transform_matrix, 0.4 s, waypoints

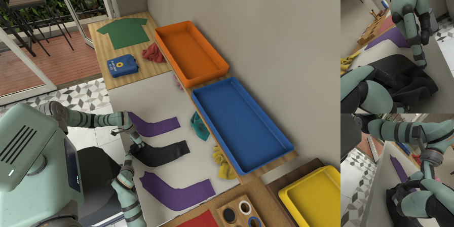R 300 -3 824, 6 16 -98, 38 91 18, 0, tips 28 65 79, 25 92 102, 5 34 54. L 364 80 803, -10 -4 -99, -51 86 1, 11, tips 13 -28 104, 18 -51 105, 3 -52 105. Base. Camera 403 -276 1696, 21 46 -86, 91 -40 1
right matrix: -0.924 0.378 0.065 0.300 0.383 0.909 0.165 -0.003 0.003 0.177 -0.984 0.824; gripper: 0.000; thumb: 0.028 0.065 0.079; index: 0.025 0.092 0.102; middle: 0.005 0.034 0.054
left matrix: -0.858 -0.505 -0.098 0.364 -0.503 0.863 -0.044 0.080 0.106 0.011 -0.994 0.803; gripper: 0.011; thumb: 0.013 -0.028 0.104; index: 0.018 -0.051 0.105; middle: 0.003 -0.052 0.105
base: 0.000 0.000 0.000

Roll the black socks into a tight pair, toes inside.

right matrix: -0.924 0.378 0.064 0.299 0.383 0.909 0.164 -0.006 0.003 0.176 -0.984 0.825
left matrix: -0.854 -0.445 -0.271 0.370 -0.503 0.839 0.207 0.071 0.135 0.314 -0.940 0.809; gripper: 0.012; thumb: 0.013 -0.027 0.104; index: 0.018 -0.052 0.105; middle: 0.003 -0.051 0.105
